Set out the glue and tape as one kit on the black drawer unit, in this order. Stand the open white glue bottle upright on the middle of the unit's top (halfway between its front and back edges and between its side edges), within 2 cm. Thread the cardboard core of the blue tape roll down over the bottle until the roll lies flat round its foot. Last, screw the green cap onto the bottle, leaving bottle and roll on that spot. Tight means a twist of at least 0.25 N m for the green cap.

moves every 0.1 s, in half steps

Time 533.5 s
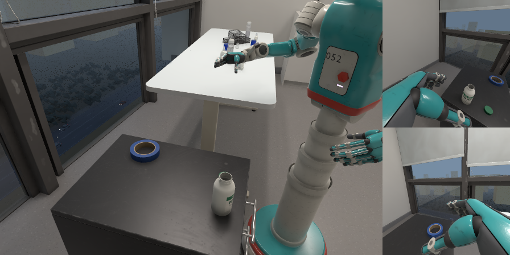C532 R533568465458546422409475534063t510492581i514569582m503570583r492570580l481569568e615554500 L578569352449556565577497563063t510508581i514431582m503430583r492430580l481431568e638577375

R503500500 L501498502
R493510477491496492500 L474484507504506507500
R480528440476488484500 L432462517510514518500
R468534408469480477500 L406448526514518522500
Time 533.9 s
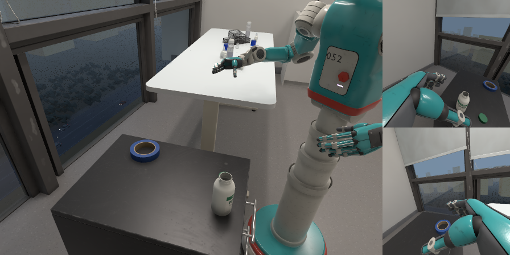C532 R530572457466540415406486531063t510492581i514569582m503570583r492570580l481569568e611559498 L569563354450549571582500558063t510508581i514431582m503430583r492430580l481431568e633576373

R466526391469474474500 L403444532514518522500
R471510382473468475500 L414444535514518517500e435480477
R478496374479464479500 L422448536513516512500e439476479
R484482368486462483500 L430454535511512509500e445474482
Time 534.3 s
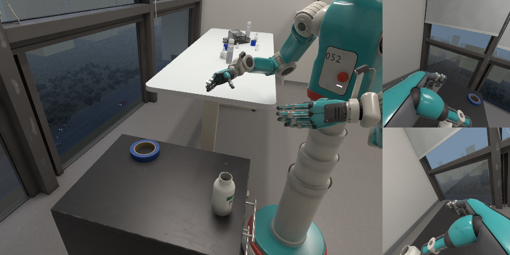C532 R524573431494527404401506508063t510492581i514569582m503570583r492570580l481569568e594570489 L550552362454536581588504547063t510508581i514431582m503430583r492430580l481431568e618573368

R489468369493460485500 L434458534510510505500e450472482
R495456372501458489500 L440464528508508501500e456470480
R501448377508458493500 L446470523506504498500e460468482
R509442386516460497500 L451476516505500496500e461470489
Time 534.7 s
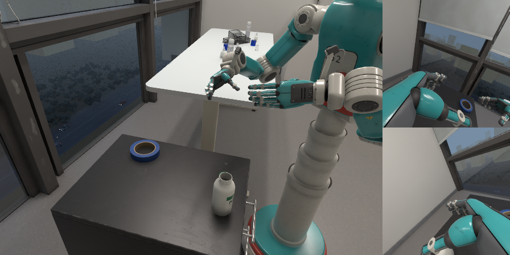C532 R523564404524528407403514479063t510492581i514569582m503570583r492570580l481569568e573572476 L537545368459532585590502543063t510508581i514431582m503430583r492430580l481431568e609566365

R516436396523462502500 L454480508505496496500e464470492
R518434410528466508500 L457484500502492496500e471470488
R517432422533472511500 L461486489500488494500e474468488
R516430436539482517500 L466486476500484494500e475470490
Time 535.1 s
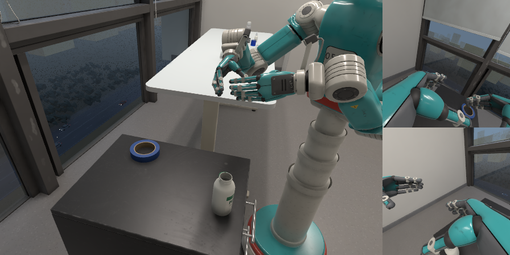C532 R527551385542549424409517461063t510492581i514569582m503570583r492570580l481569568e555562460 L527542367454533583587497549063t510508581i514431582m503430583r492430580l481431568e602560362

R512428450542490521500 L468486464499480496500
R505424466546500526500 L475486450497476497500
R501420480548508530500 L479482439497472500500
R496414495546518534500 L487478427497470503500
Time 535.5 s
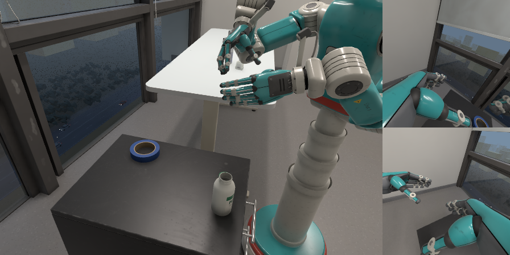C532 R527536379528579446406511467063t510492581i514569582m503570583r492570580l481569568e546544446 L521539355441534573577497564063t510508581i514431582m503430583r492430580l481431568e599555360

R492408509543528537500 L493472416495466504500
R493428514531526529500 L499476435495474504500
R498464510 L502486472498488504500
R500492506503502503500 L502496496
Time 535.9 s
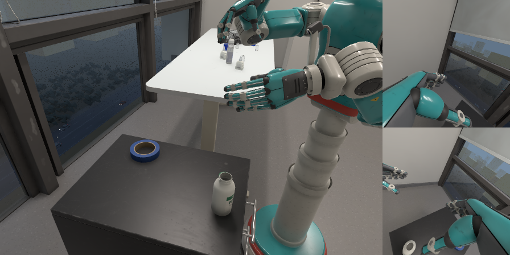C532 R525525381508591459402500482063t510492581i514569582m503570583r492570580l481569568e544529439 L520535343430534563567500574063t510508581i514431582m503430583r492430580l481431568e598550357

hold
hold
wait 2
R504498502 L505498506
R505498503
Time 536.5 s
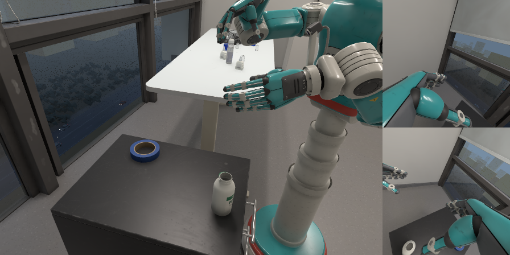C532 R524525381508591459402500482063t510492581i514569582m503570583r492570580l481569568e544529439 L520535343430534563567500574063t510508581i514431582m503430583r492430580l481431568e598551357

R504498505 L507498505
hold
L503498503
hold
hold
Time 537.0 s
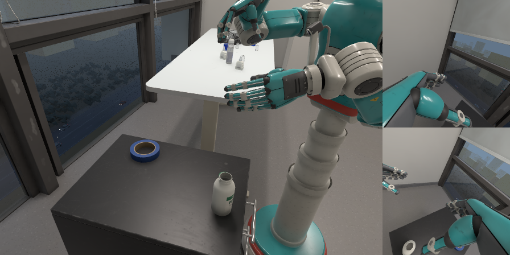C532 R525525381508591459402500482063t510492581i514569582m503570583r492570580l481569568e544529439 L520535344430534563567500574063t510508581i514431582m503430583r492430580l481431568e598551357

Re495484510
Re491474523
R503498503e491464526
Re494464527
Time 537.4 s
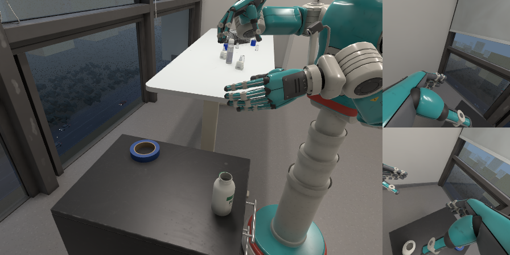C532 R525525381508591459402500482063t510492581i514569582m503570583r492570580l481569568e543524443 L520535344430534563567500574063t510508581i514431582m503430583r492430580l481431568e598551357

Re494460524
Re499462520 Le497496503
hold
hold
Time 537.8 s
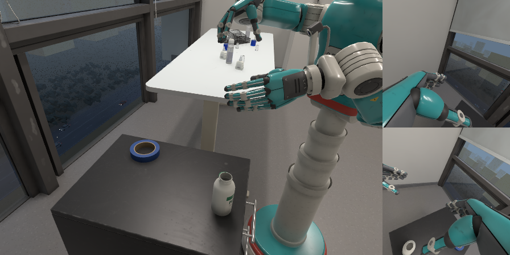C532 R525525381508591459402500482063t510492581i514569582m503570583r492570580l481569568e542517448 L520535344430534563567500574063t510508581i514431582m503430583r492430580l481431568e598551358

hold
R503500503
R503504503 L503502503
R503510503e499518493 L503510503e494508500
R501518502e499532490 L503518503e494520500
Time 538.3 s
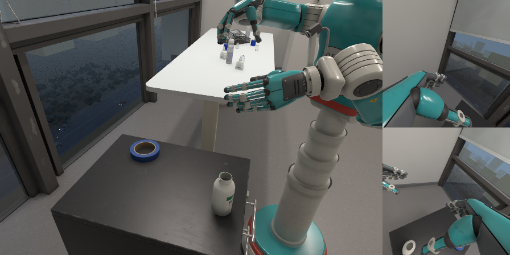C532 R525526382508591459402500482063t510492581i514569582m503570583r492570580l481569568e542518448 L520536344430534563567500574063t510508581i514431582m503430583r492430580l481431568e598552358

R501528502e498542489 L503526503e493528498
R501536502e496548490 L503534503e494534500
R504542502e496554490 L504542502e494540500
R504548502e495558491 L504548502499500498500e496544501
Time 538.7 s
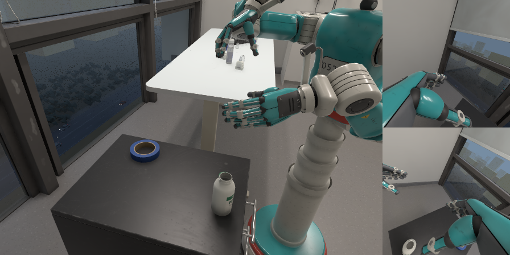C532 R525534381508591459402500482063t510492581i514569582m503570583r492570580l481569568e541528446 L520544344430534563567500574063t510508581i514431582m503430583r492430580l481431568e598560358

R503548503e496556493 L503548503e494544500
R501544502e496554493 L503544503e494544500
R501540502e496550490 L503540503e493542498
R503540503e496550493 L503540503e493542498
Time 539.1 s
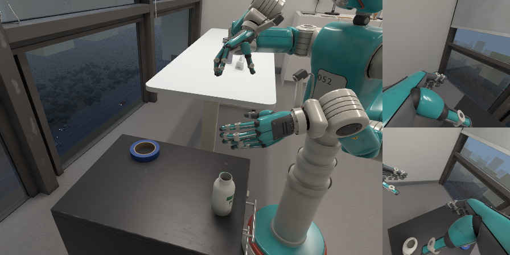C532 R524544381508591458402500482063t510492581i514569582m503570583r492570580l481569568e540540445 L520554344430535563567500574063t510508581i514431582m503430583r492430580l481431568e598570357

R503542503e496550493 L501540502e495542497
R501542502e495550491 L501542502e495544497
R501544502e495552491 L503542503e495546497
R504544502e495554491 L504544502e494546500
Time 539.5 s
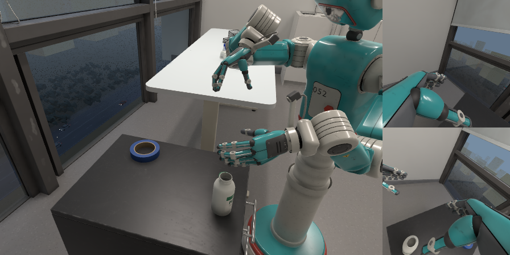C532 R524553381508591459402500482063t510492581i514569582m503570583r492570580l481569568e539551444 L520563344430535563567500574063t510508581i514431582m503430583r492430580l481431568e597580357

R504542502e495550491 L504542502e494544500
R503540503e496546493 L503538503e495542497
R501542502e496548493 L503540503e495544497
R501540502e495550491 L501540502e493544498
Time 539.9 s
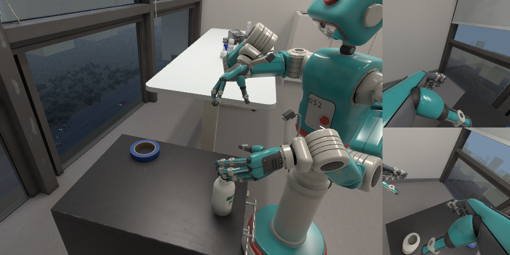C532 R524563381508591459402500482063t510492581i514569582m503570583r492570580l481569568e538561443 L520573344430535563567500574063t510508581i514431582m503430583r492430580l481431568e597590356

R503542503e495552491 L501542502e493546498
R503544503e495552491 L503544503e495546497
R501542502e495550491 L503542503e495546497
R501542502e495550491 L503540503e495546497
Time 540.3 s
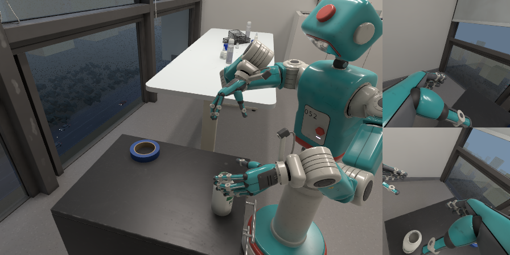C532 R524572381508591459402500482063t510492581i514569582m503570583r492570580l481569568e537572442 L520582344430535563567500575063t510508581i514431582m503430583r492430580l481431568e596601356

R503542503e495550491 L503542503e495546497
R503542503e495550491 L503542503e495546497
R503542503e495550491 L503540503e495544497
R503540500e495548491 L501538502e495544497
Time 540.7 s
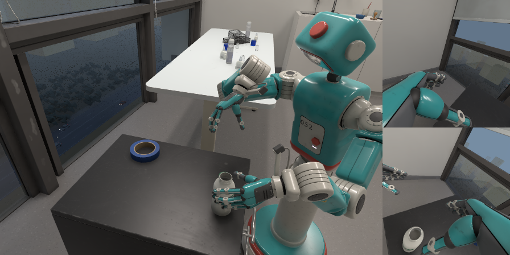C532 R524581381508591459402500482063t510492581i514569582m503570583r492570580l481569568e536583441 L520591344430535563567500575063t510508581i514431582m503430583r492430580l481431568e596611355

R503540500e495548491 L501540502e495544497
R501538502e495548491 L503538503e495544497
R503540503e495550491 L503538503e495544497
R503540503e495550491 L503540503e495544497
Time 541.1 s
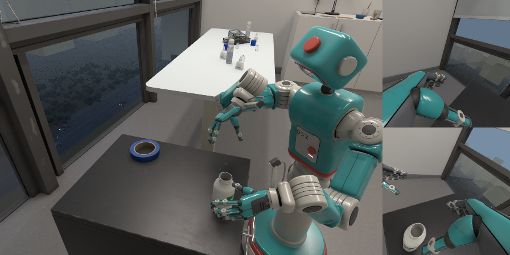C532 R525590381508591459402500482063t510492581i514569582m503570583r492570580l481569568e535593439 L520600344430535563567500575063t510508581i514431582m503430583r492430580l481431568e595621354

R503540503e496550490 L503540503e495544497
R503536503e495548488 L503536500e495542497
R501532502e497544487 L503530500e490540495
R501524502e495538486 L503522503e489536494
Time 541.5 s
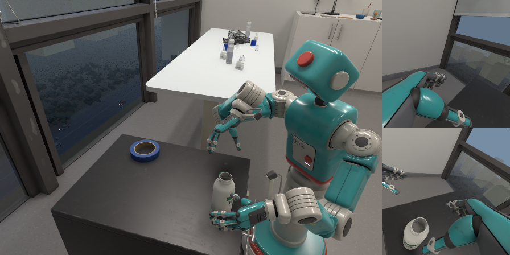C532 R525598381508591459402500482063t510492581i514569582m503570583r492570580l481569568e533603437 L520608344430535563567500574063t510508581i514431582m503430583r492430580l481431568e594630353

R504516502e498528489 L503514503e493524495
Re500514494 Le497510497
hold
hold
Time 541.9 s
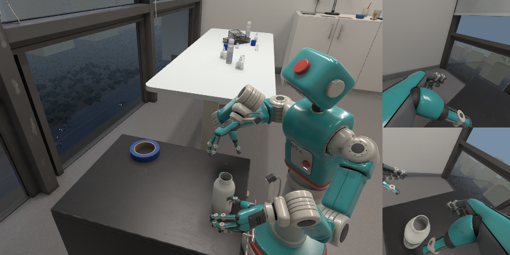C532 R525600381508591458402500482063t510492581i514569582m503570583r492570580l481569568e533606435 L520609344430534563567500575063t510508581i514431582m503430583r492430580l481431568e594634352

hold
hold
hold
R502530487500502500500t500505501i500495501m500495500r500495500l500496502e500514506
R505558475e498520513
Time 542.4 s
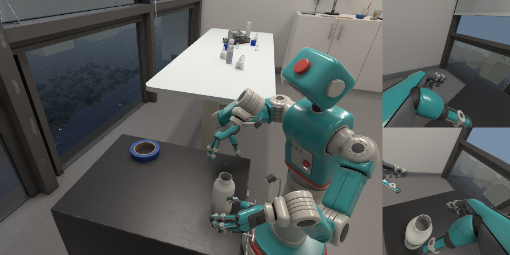C532 R525604380508591459402500482062t510495582i514566583m503567583r492567580l481567569e533607436 L520610344430535563567500574063t510508581i514431582m503430583r492430580l481431568e594634352

R505562472t500506500i500494500m500495500r500495500e499518511
R504550478t500505500i500496500m500495500r500495500e503520503
R505538485t500502500i500501500m500499500l500497501e504520499
R504530489t500510501i500496501m500496500
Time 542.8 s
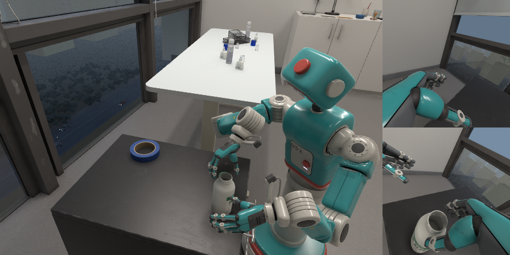C532 R526614375508591459402500482053t510500582i514563583m503563583r492562580l481563570e533611437 L520610344430535563567500574063t510508581i514431582m503430583r492430580l481431568e594634352

R503516495t500505500i500497500m500499500
Rt500512500i500493500m500496500
Rt500496499i500501499m500499500
Rt500502500i500498500m500494500r500494500l500494502
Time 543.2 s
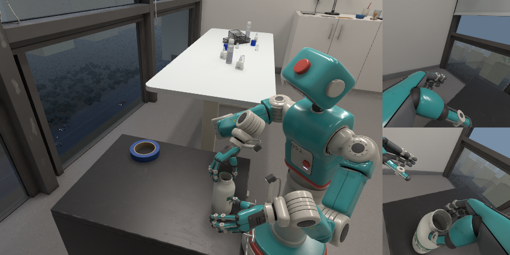C532 R526615374508591459402500482042t510507582i514559583m503560583r492561580l481562571e534612436 L520610344430535563567500574063t510508581i514431582m503430583r492430580l481431568e594634352

Rt500509500i500490500m500488500r500488500l500484502
Rt500511500i500489500m500488500r500488500
Rt500505500i500491500r500490500l501496500
Rt500503499i500498499m500499499r500496500l501499499
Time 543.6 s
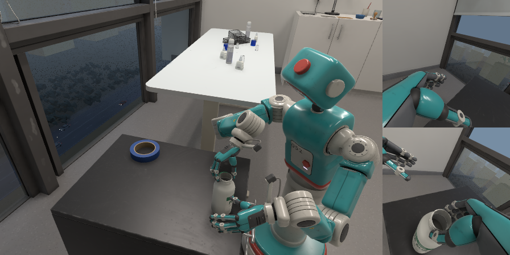C532 R526615374508591459402500482031t510510583i514551584m503551583r492547580l482549572e534612436 L520610344430535563567500574063t510508581i514431582m503430583r492430580l481431568e594634352

R501500502t501513497i500495499m500498499r500498500
Rt502522494i500491498m500497499l500499500
Rt502523494i499489498m500495499
Rt502522493i499486497m500491498r500498500l500498500
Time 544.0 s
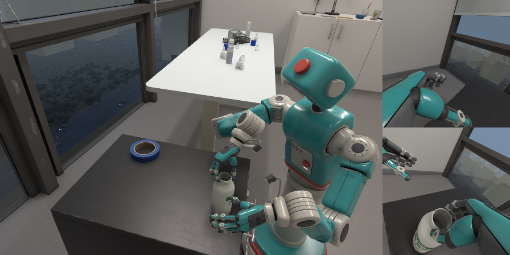C532 R526616374508591459402500482029t510513582i514552583m502552583r492547580l482548572e534612436 L520610344430535563567500574063t510508581i514431582m503430583r492430580l481431568e594634352

hold
hold
Rr500497499
hold
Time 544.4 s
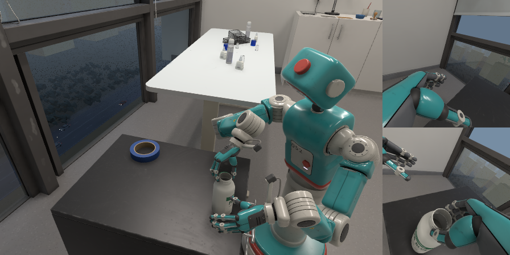C532 R526615374508591459402500482029t511512582i514552583m502551583r492545580l482546572e534612436 L520610344430535563567500574063t510508581i514431582m503430583r492430580l481431568e594634352

R500500503
hold
Rt499522493m501492498
R501500502
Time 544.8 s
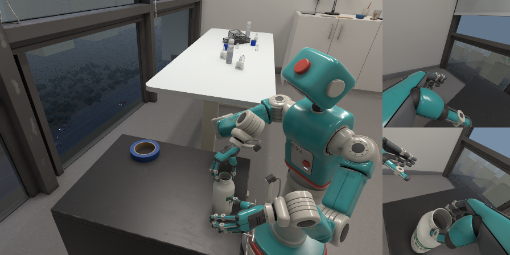C532 R526615374508591459402500482029t511512582i514552583m502551583r492544580l482546572e534612437 L520610344430535563567500574063t510508581i514431582m503430583r492430580l481431568e594634352

hold
hold
R500486503
R497474505
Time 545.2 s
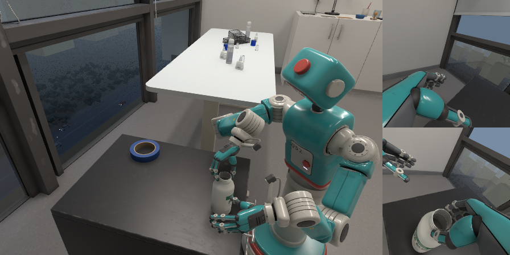C532 R525614374508591459402500483029t509512582i514552583m503551583r492544580l482546572e534611436 L520610344430535563567500574063t510508581i514431582m503430583r492430580l481431568e594634352

R480474517498500501500 L503498503
R460480530
R439490543500502500500
R430496550
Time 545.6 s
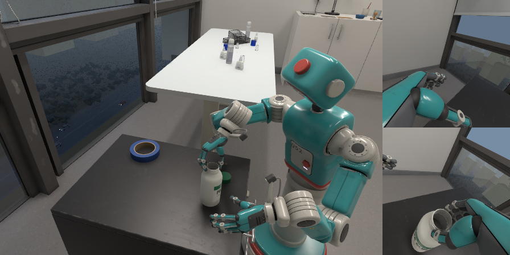C532 R515611381507591459401500483029t509512582i514552583m503551583r492544580l482546572e532610441 L520610344430535563567500574063t510508581i514431582m503430583r492430580l481431568e594634352

R425498554
R425498554498502501500t503522493r500499500
R428498552
R431498549500502500500
